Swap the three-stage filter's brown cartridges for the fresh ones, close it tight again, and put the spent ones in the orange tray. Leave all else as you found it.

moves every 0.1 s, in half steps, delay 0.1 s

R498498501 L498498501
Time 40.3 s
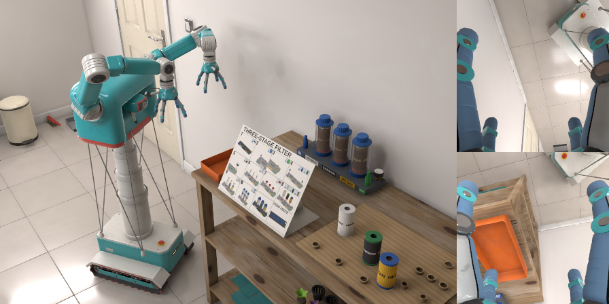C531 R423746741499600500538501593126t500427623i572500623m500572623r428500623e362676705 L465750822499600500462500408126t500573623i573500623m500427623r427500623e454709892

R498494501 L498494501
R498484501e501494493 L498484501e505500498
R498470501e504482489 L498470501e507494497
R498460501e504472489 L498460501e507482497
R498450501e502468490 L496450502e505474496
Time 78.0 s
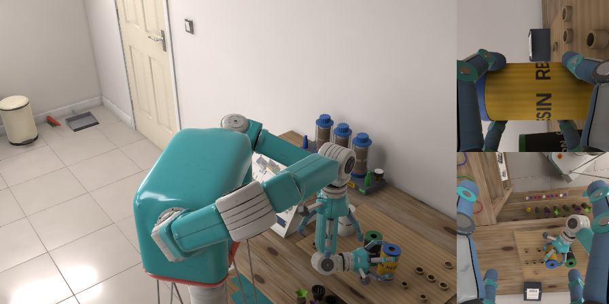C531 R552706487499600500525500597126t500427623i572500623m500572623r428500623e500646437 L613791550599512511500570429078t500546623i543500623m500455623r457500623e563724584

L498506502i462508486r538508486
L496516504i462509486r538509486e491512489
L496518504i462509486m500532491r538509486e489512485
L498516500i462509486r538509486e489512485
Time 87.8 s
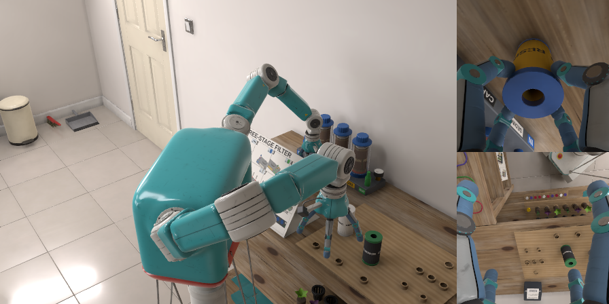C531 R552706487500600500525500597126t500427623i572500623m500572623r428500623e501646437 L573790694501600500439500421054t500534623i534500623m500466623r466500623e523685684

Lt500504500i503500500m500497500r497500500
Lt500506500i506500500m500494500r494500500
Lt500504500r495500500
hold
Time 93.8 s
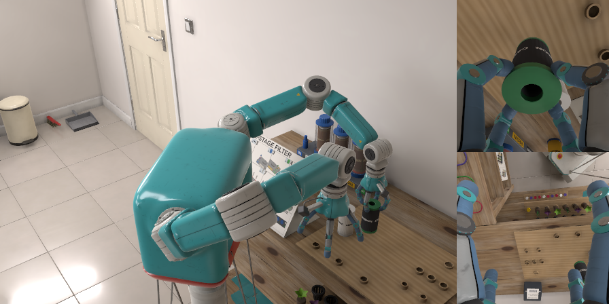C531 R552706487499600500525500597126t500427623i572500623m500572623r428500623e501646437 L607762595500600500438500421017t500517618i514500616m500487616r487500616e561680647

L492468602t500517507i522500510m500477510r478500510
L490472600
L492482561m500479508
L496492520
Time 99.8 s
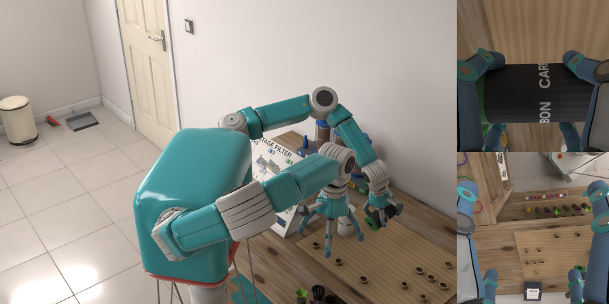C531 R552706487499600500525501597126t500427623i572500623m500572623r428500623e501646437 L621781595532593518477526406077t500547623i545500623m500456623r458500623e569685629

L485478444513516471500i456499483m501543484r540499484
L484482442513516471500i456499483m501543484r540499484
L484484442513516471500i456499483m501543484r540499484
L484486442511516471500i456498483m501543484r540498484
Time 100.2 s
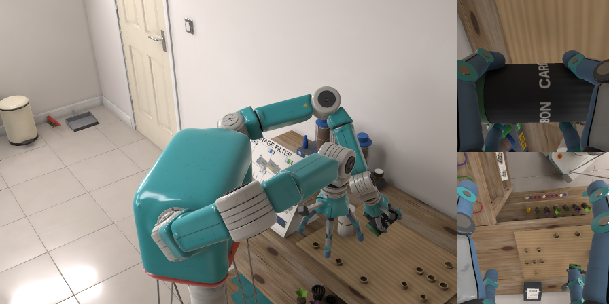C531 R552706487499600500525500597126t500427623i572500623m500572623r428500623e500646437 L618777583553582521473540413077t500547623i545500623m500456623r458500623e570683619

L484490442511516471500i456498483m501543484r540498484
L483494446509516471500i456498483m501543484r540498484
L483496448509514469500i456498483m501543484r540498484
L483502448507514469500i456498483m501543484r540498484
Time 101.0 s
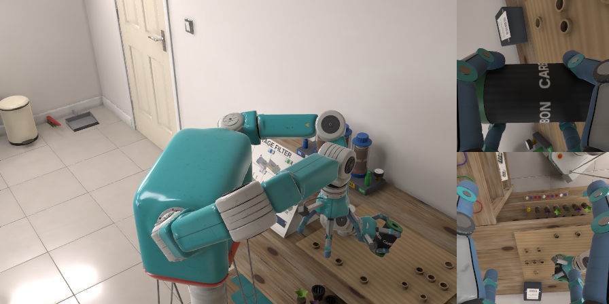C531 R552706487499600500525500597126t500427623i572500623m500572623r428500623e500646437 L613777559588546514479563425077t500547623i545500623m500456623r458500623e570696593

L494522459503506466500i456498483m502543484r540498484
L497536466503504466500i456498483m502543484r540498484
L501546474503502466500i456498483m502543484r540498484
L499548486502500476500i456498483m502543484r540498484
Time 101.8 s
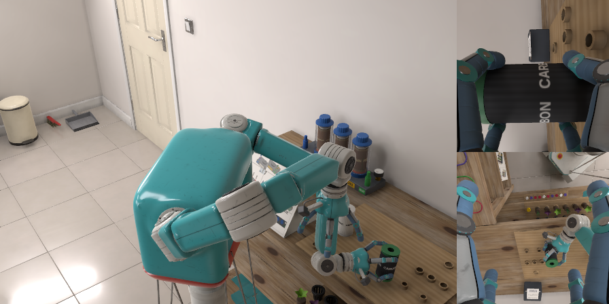C531 R552706487499600500525500597126t500427623i572500623m500572623r428500623e500646437 L613792550599512511499570429077t500547623i545500623m500456623r458500623e562722580

Li456497483m502543484r540497484
Li456497483m502543484r540497484
Li456497483m502543484r540497484
L498498502i456497483m502543484r540497484
L500498502i456497483m502543484r540497484
Li456497483m502543484r540497484
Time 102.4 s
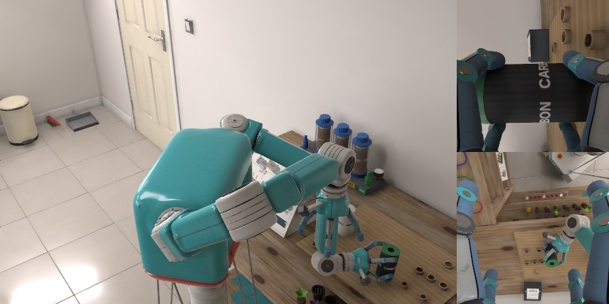C531 R552706487499600500525500597126t500427623i572500623m500572623r428500623e500646437 L613792550599513511499570429077t500547623i544500623m500456623r458500623e562722580

Li456497483m502543484r540497484
Li456497483m502543484r540497484
Li456497483m502543484r540497485
L498502500t500473494i456497483m502543484r540497485
L498512500i456497482m502543483r540497484
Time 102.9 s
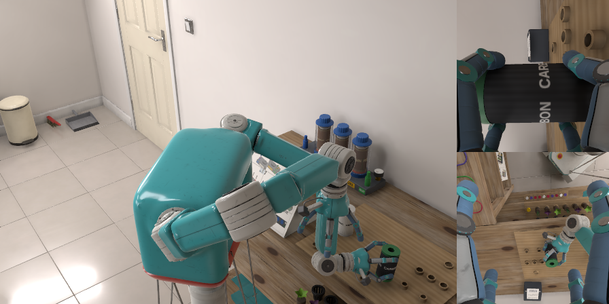C531 R552706487499600500525500597126t500427623i572500623m500572623r428500623e500646437 L614792550599513511499570429077t500547623i544500623m500456623r458500623e562722580

L496520502i456497482m502543483r540497484
L496518502i456497482m502543483r540497484
L498514500i456497482m502543483r540497484
L498510500i456497482m502543483r540497484
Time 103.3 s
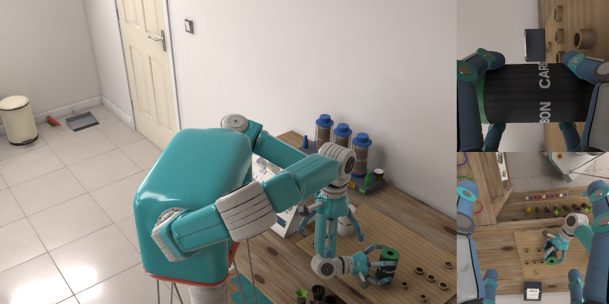C531 R552706487499600500525500597126t500427623i572500623m500572623r428500623e500646437 L613796550599513511499570429077t500547623i544500623m500456623r458500623e560727579

L498506500t500486498i475498495m501524495r522498495
L498502500502500500500t500501500i499500500m500501500r500500501
Lt500501500i501500500m500499500r499500500
L498502500500500500500t500502500i502500500m500498500r498500500
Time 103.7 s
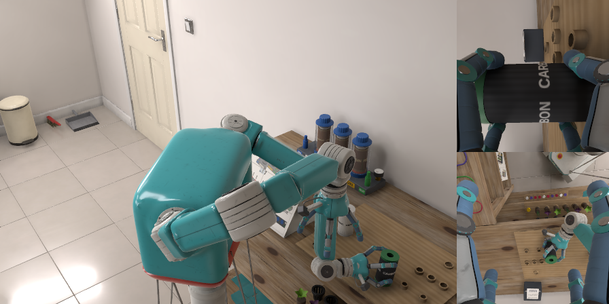C531 R552706487499600500525500597126t500427623i572500623m500572623r428500623e500646437 L613798550599512511500571429081t500549623i547500623m500454623r456500623e560728579

Lt500503500i502500500m500498500r497500500
L498498502t500507500i507500500m500492500r490500500
Lt500513500i512500500m500487500r483500499
Lt500509500r487500499
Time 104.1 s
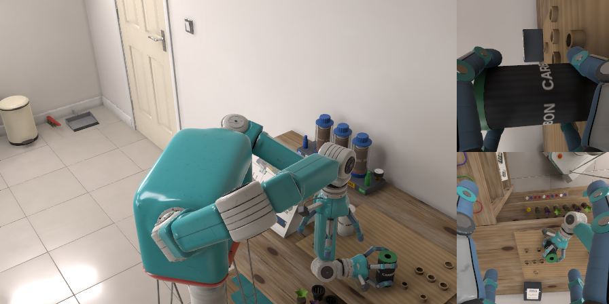C531 R552706487499600500525500597126t500427623i572500623m500572623r428500623e500646437 L613798550599512511500571429092t500555623i551500623m500449623r450500623e560728579

Lt500503500r493500500
Lr499500500
Lm500499500
Lt500499500
hold
L500486500499500506500
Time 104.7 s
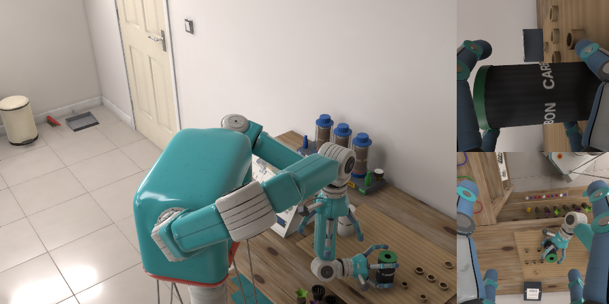C531 R552706487499600500525500597126t500427623i572500623m500572623r428500623e500646437 L613798550599512511500571429106t500560623i559500623m500440623r440500623e560728579

L500464500497500514500
L500450502496500524500
L500450502497500532500
L500456502497500534500t500499500m500501500r501500500
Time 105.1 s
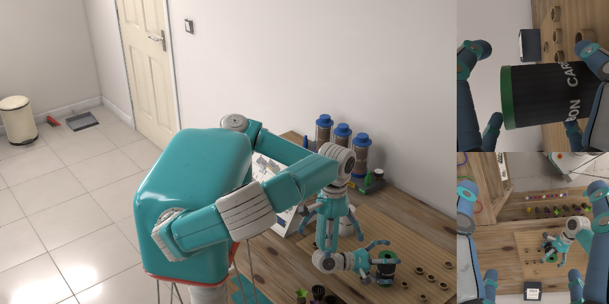C531 R552706487499600500525500597126t500427623i572500623m500572623r428500623e500646437 L613791550596525511490568428106t500560623i559500623m500440623r440500623e566713583

L500464502497500534500
L498470504496498536500t500497501i495500501m500505501r505500501
L498472504496498536500t500499500i499500500m500501500r501500500
L500474502496500536500t500498501i496500501m500504501r504500501e507444529
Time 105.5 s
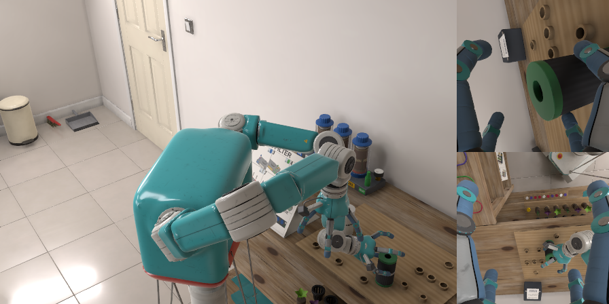C531 R552706487499600500525500597126t500427623i572500623m500572623r428500623e500646437 L613785550586550510473561426102t500558623i558500623m500442623r443500623e570699591

L502476502496500536500t500491500i486500500m500514500r514500500
L502476500496500536500t500498500i498500500m500502500r502500500
L502478500494500536500t500488500i481500499m500519499r519500499
L500482502494500536500t500502499i502500499m500498499r498500499
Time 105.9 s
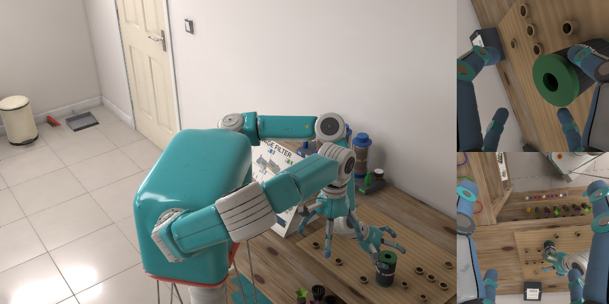C531 R552706487499600500525500597126t500427623i572500623m500572623r428500623e500647437 L613780550569572508458550424089t500553624i550500624m500450624r450500624e570689598

L502482502496500536500t500501500i499500500m500501500r501500500
L502484502496500536500t500501500i505500500m500495500r495500500
L502486502496498536500
L500488502496498536500i499500500m500502500r502500500
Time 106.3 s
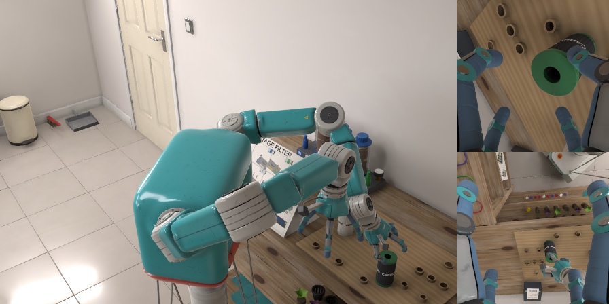C531 R552706487499600500525500597126t500427623i572500623m500572623r428500623e500647437 L613777550548588506446534423085t500551624i548500624m500452623r452500623e571686603

L500488502496500536500t500492500i487500499m500513499r513500499
L500490502496500536500t500497500i497500500m500503500r503500500
L500490502494500536500t500496500i499500500m500501500
L500492502494500536500i497500500m500503500r503500500
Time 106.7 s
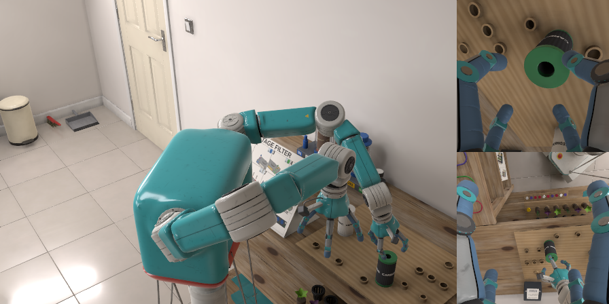C531 R552706487499600500525500597126t500427623i572500623m500572623r428500623e500647437 L613776550522597503440516422074t500546624i542500623m500458623r458500623e572690606

L500494502496500536500t500491499i486500498m500514498r514500498
L498496502497502528500t500497500i499500500m500501500r501500500
L498496500499502514500
Lt500502500
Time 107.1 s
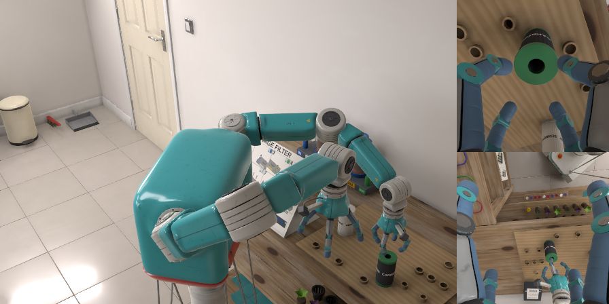C531 R552706487499600500525500597126t500427623i572500623m500572623r428500623e500647437 L613775550500600500438500422063t500540623i537500623m500463623r463500623e572696604

L498498502
hold
Lm500499500
L498500500
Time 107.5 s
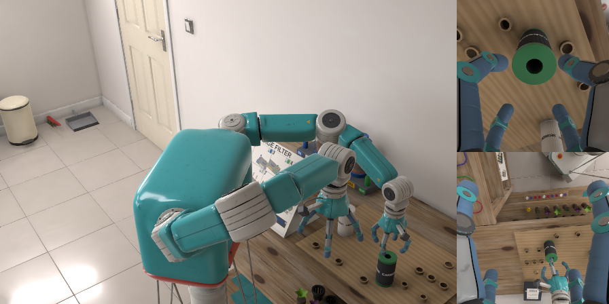C531 R552706487499600500525500597126t500427623i572500623m500572623r428500623e500647437 L613775550500600500437500422069t500542623i541500623m500459623r459500623e572696604

L496522496
L497544492
L497550494
L498544498t500496500i496500500m500504500r504500500
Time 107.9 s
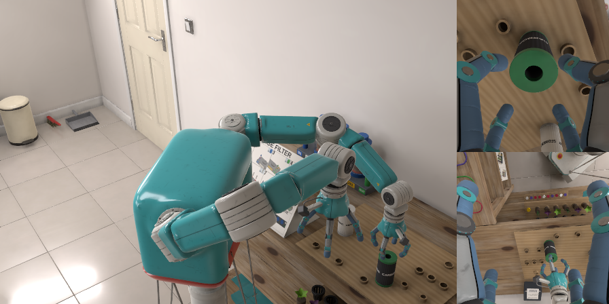C531 R552706487499600500525500597126t500427623i572500623m500572623r428500623e500647437 L613782549499600500437500422070t500542623i541500623m500459623r458500623e572701602

L498530500t500491500i492500500m500508500r508500500
L498518502t500490498i486500497m500514497r514500497
Lt500497500i497500500m500503500r503500500
Lt500497500i497500500m500503500r503500500
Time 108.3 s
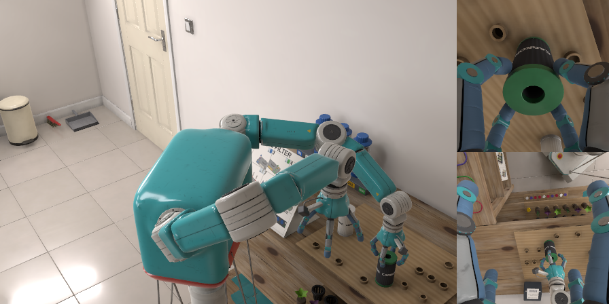C531 R552706487499600500525500597126t500427623i572500623m500572623r428500623e500647437 L613788549500600500438500422053t500534623i533500623m500467622r467500622e572705601

L498498500t500483495i477500493m500521493r522500493
Lt500470487i460500479m500539479r539500479
Lt500467482i456500472m500543472r543500472
Lt500471486i460500477m500539478r539500478
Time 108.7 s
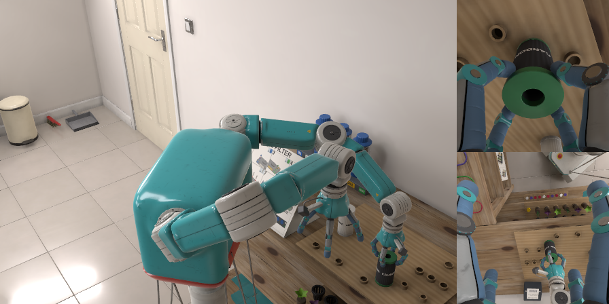C531 R552706487499600500525500597126t500427623i572500623m500572623r428500623e500647437 L613788549500600500438500422049t500532622i532500622m500469622r469500622e572705601

L498494500t500475489i465500482m500534483r534500483
L498482500t500477490i467500484m500532484r532500484
L498464502t500478491i468500485m500531486r531500486
L497438512i469500485m500530486r530500486
L495416528t500479491e502434538
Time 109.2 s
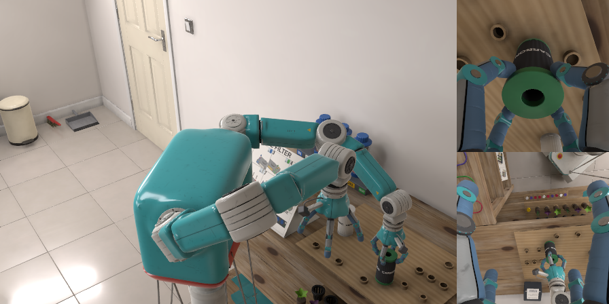C531 R552706487499600500525500597126t500427623i572500623m500572623r428500623e500647437 L612784549500600500437500422050t500532622i532500623m500469622r469500622e572700603

L489414551
L485422573
L483436589
L482446597
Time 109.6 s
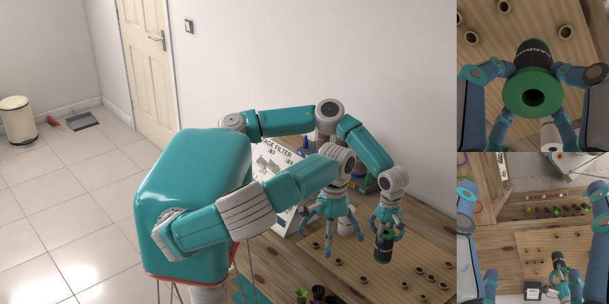C531 R552706487499600500525500597126t500427623i572500623m500572623r428500623e501646437 L610767562500600500437500422050t500532622i532500623m500469622r469500622e571686620

L480454601
L478460602
L478466602
L476470604
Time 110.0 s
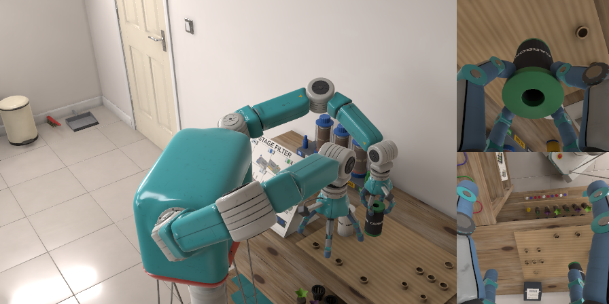C531 R552706487499600500525500597126t500427623i572500623m500572623r428500623e501646437 L606758584500600500437500422050t500532622i532500623m500469622r469500622e564679641

L473474606e452478582
L473476606
L472478604
L469482607
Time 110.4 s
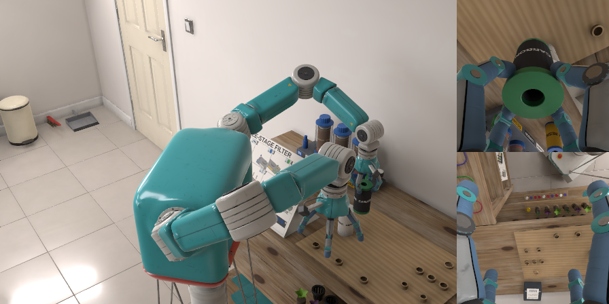C531 R552706487499600500525500597126t500427623i572500623m500572623r428500623e501646437 L601753607500600500437500422050t500532622i532500623m500469622r469500622e552675659

L467484607
L467484605
L465486605
L462488603500498502500
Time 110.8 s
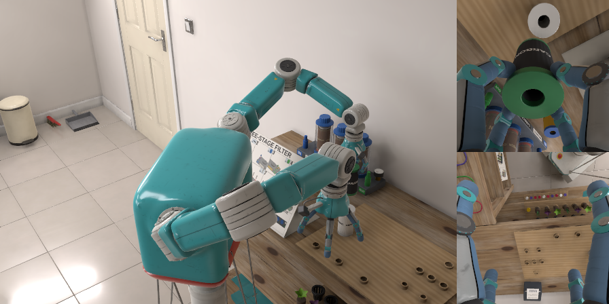C531 R552706487499600500525500597126t500427623i572500623m500572623r428500623e501646437 L595750630501600500437500422050t500532622i532500623m500469622r469500622e537676674

L462490603
L460490603
L457492604
L456492602
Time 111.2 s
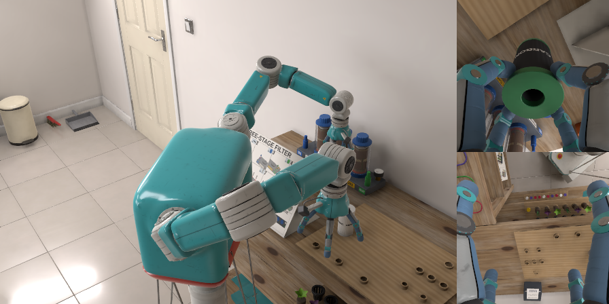C531 R552706487499600500525500597126t500427623i572500623m500572623r428500623e501646437 L586748653500600499438500422050t500532622i532500623m500469622r469500622e520678683

L454494602
L454494600
L452496600e436514516
L452498600
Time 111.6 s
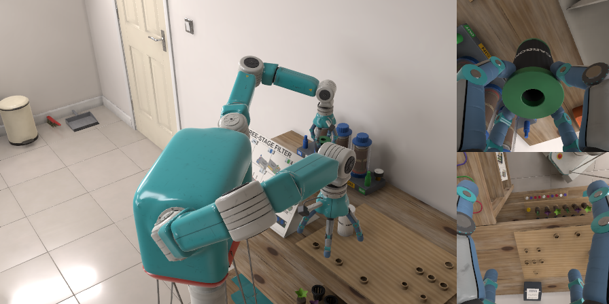C531 R552706487499600500525500597126t500427623i572500623m500572623r428500623e501646437 L577748675500600500438500422050t500532622i532500623m500469622r469500622e505680687

L452504596
L448514595
L451530590
L455546584
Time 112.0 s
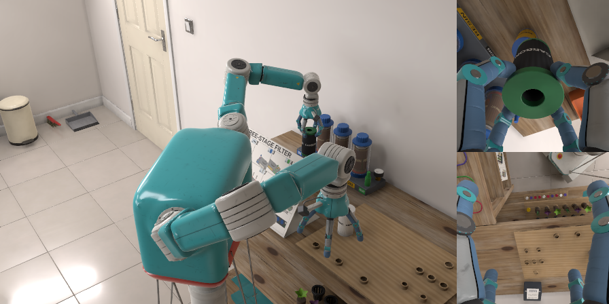C531 R552706487499600500525500597126t500427623i572500623m500572623r428500623e501646437 L567750696500600500438500422050t500532622i532500623m500469622r469500622e496681688

L463564573
L468580559
L477590546502502502500
L485594533
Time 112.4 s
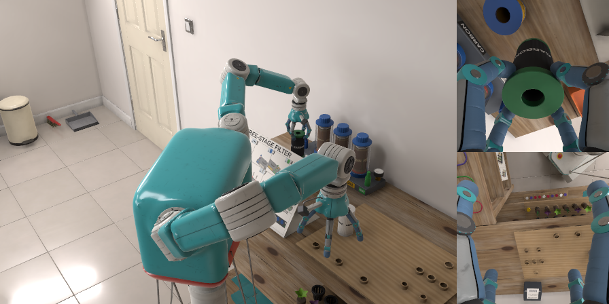C531 R552706487499600500525500597126t500427623i572500623m500572623r428500623e500646437 L559767711500600499438500421050t500532622i532500623m500469622r469500622e500681688

L492592519
L495584510500500498500
L498562504
L498538500t500483494i475500490m500524491r524500491e530516499
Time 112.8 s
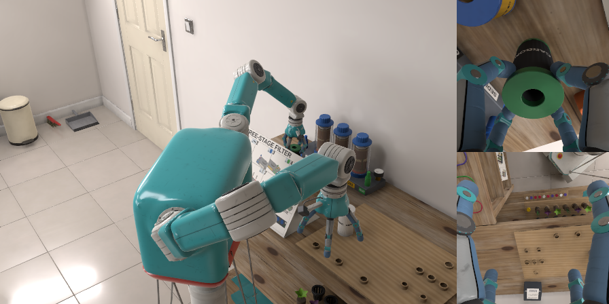C531 R552706487499600500525500597126t500427623i572500623m500572623r428500623e500646437 L557787715500600500438500422050t500532622i532500623m500469622r469500622e515683686

L498518500t500494499i491500498m500509498r509500498
Lt500501500i501500500m500499500r499500500
Lt500502500i502500500m500498500r498500500
Lt500503500i503500500m500497500r497500500
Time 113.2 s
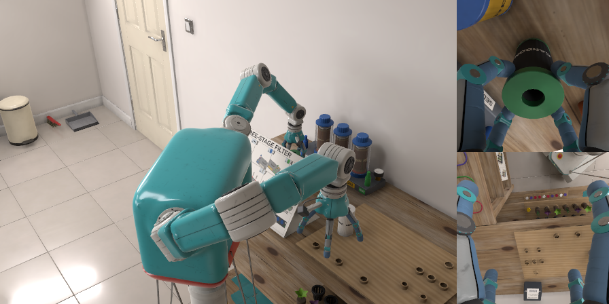C531 R552706487499600500525500597126t500427623i572500623m500572623r428500623e500646437 L557790715500600500438500422053t500534623i534500623m500467623r467500623e516685686

Lt500504500i503500500m500496500r497500500
Lt500506500i506500500m500494500r494500500
L498496498500498500500t500504500
Lm500496500
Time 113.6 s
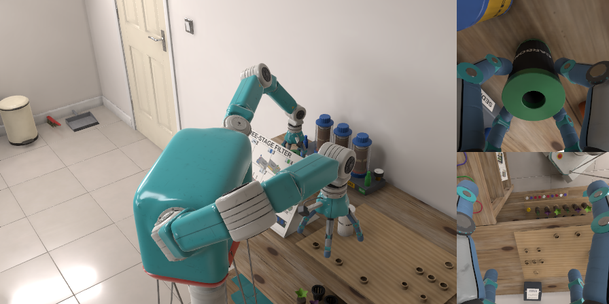C531 R552706487499600500525500597126t500427623i572500623m500572623r428500623e500646437 L557791715500600500438500421063t500539623i538500623m500463623r462500623e516685686

L500492500t500502500i503500500m500497500r497500500
L500482502
L498470500
L498460500m500499501
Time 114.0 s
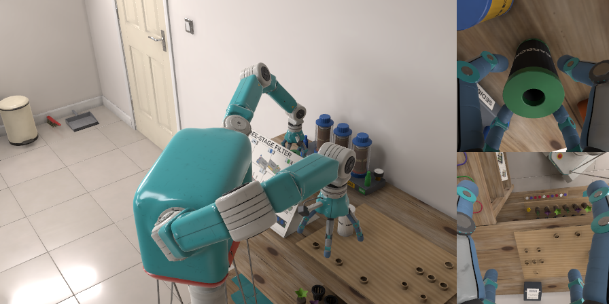C531 R552706487499600500525500597126t500427623i572500623m500572623r428500623e501646437 L557788715500600500439500421068t500541623i541500623m500459622r459500623e514683687

L509460489
L531468467
L551478449
L565484436
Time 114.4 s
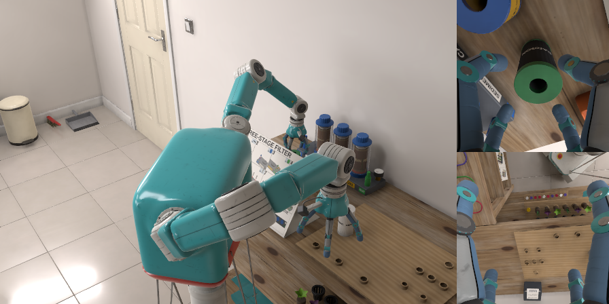C531 R552706487499600500525500597126t500427623i572500623m500572623r428500623e501646437 L562781710500600500438500421070t500542623i541500623m500458623r459500623e512682687

L570486426
L568486422
L566488420
L560490420
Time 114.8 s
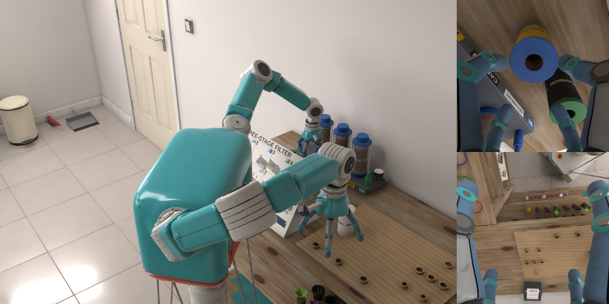C531 R552706487499600500525500597126t500427623i572500623m500572623r428500623e500646437 L577778694500600500438500421070t500542623i541500623m500458623r459500623e520683685

L557490415
L551490413
L543492408500500498500
L536492405
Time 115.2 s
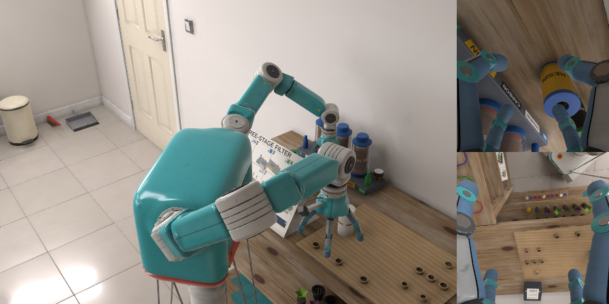C531 R552706487499600500525500597126t500427623i572500623m500572623r428500623e500646437 L589777675500600500438500421070t500542623i541500623m500458623r459500623e529685681

L528492402
L520492401
L514494399
L508494398
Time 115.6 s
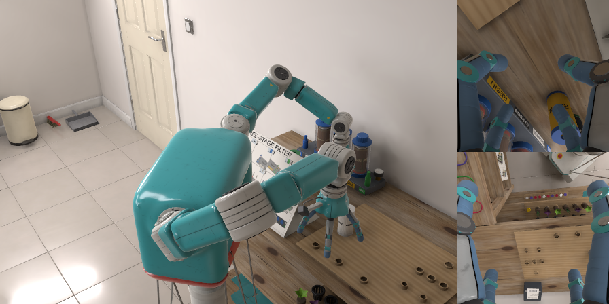C531 R552706487499600500525500597126t500427623i572500623m500572623r428500623e500646437 L594776653500600500438500421070t500542623i541500623m500458623r459500623e537685676

L500494398
L496494397e539496468
L492496397
L490496399
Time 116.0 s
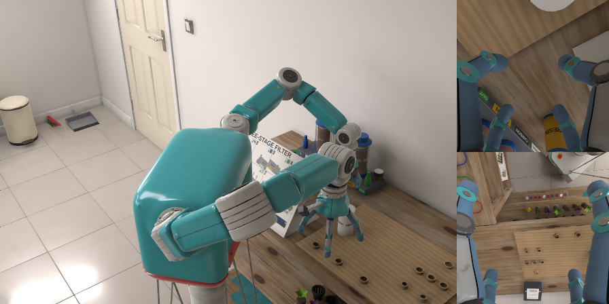C531 R552706487499600500525500597126t500427623i572500623m500572623r428500623e500646437 L594775631500600500438500421070t500542623i541500623m500458623r459500623e546685669

L489496410
L489496431
L492498455
L496498481
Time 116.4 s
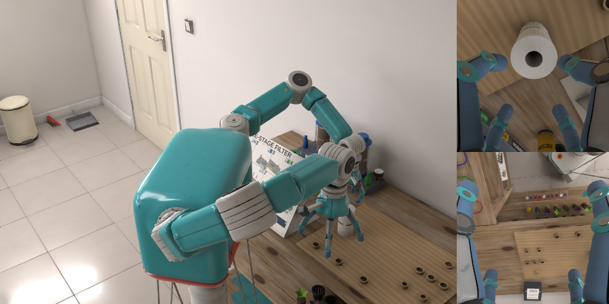C531 R552706487499600500525500597126t500427623i572500623m500572623r428500623e500646437 L592775613500600500438500421070t500542623i541500623m500459623r459500623e553686662

hold
hold
L502520500
L504544498
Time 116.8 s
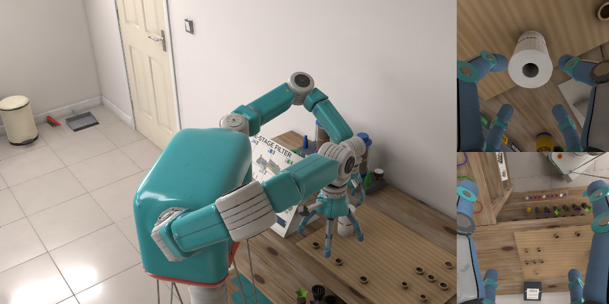C531 R552706487499600500525500597126t500427623i572500623m500572623r428500623e500646437 L592775612500600500438500421070t500542623i541500623m500459623r459500623e554687662

L504550500
L502542502500500498500t500496501i496500501m500504500r504500501e511514489
L498530502t500489501i489500501m500511500r510500501
L498518500t500491499i486500498m500514497r513500498
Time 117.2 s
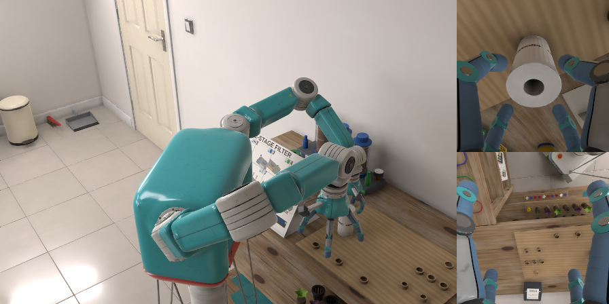C531 R552706487499600500525500597126t500427623i572500623m500572623r428500623e500646437 L593786612500600500438500421066t500540623i540500623m500460623r460500623e556691659

Lt500498500i498500500m500503500r502500500
Lt500495499i494500499m500506499r506500499
Lt500483495i478500493m500521493r521500493
Lt500472488i463500481m500536482r536500482
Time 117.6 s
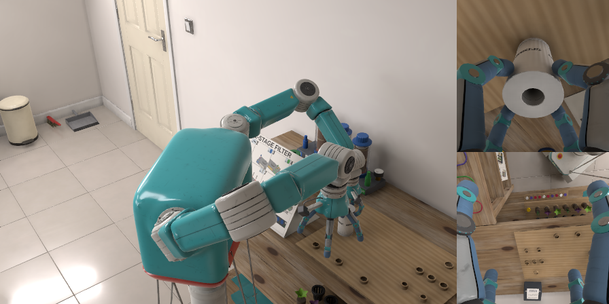C531 R552706487499600500525500597126t500427623i572500623m500572623r428500623e500646437 L593788612500600500438500421052t500533623i533500623m500467623r467500623e557692659

Lt500469485i459500476m500540477r540500477
L498498500t500473487i464500480m500536481r536500481
L498496500t500477490i469500485m500531485r531500485
L498486500t500479491i471500487m500529487r529500487
